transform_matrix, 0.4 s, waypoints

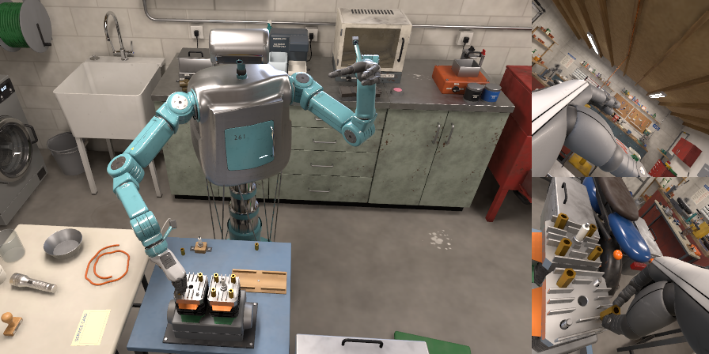R 584 -393 988, 0 0 -100, 94 35 0, 6, tips 17 32 125, 16 62 125, 7 45 69. L 512 151 1552, 27 -96 5, -92 -28 -27, 96, tips 15 12 123, 21 -106 124, 4 -106 125. Base. Camera 1383 -418 2015, -73 28 -62, 36 93 0
right matrix: -0.354 0.935 0.002 0.584 0.935 0.354 0.004 -0.393 0.003 0.003 -1.000 0.988; gripper: 0.006; thumb: 0.017 0.032 0.125; index: 0.016 0.062 0.125; middle: 0.007 0.045 0.069
left matrix: -0.270 -0.924 0.271 0.512 -0.023 -0.276 -0.961 0.151 0.963 -0.266 0.053 1.552; gripper: 0.096; thumb: 0.015 0.012 0.123; index: 0.021 -0.106 0.124; middle: 0.004 -0.106 0.125
base: 0.000 0.000 0.000

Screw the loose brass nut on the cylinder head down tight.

right matrix: -0.363 0.932 0.008 0.584 0.932 0.363 0.004 -0.393 0.001 0.009 -1.000 0.988; gripper: 0.000; thumb: 0.003 0.037 0.125; index: 0.028 0.057 0.125
left matrix: -0.271 -0.923 0.272 0.512 -0.023 -0.277 -0.961 0.151 0.962 -0.266 0.054 1.552
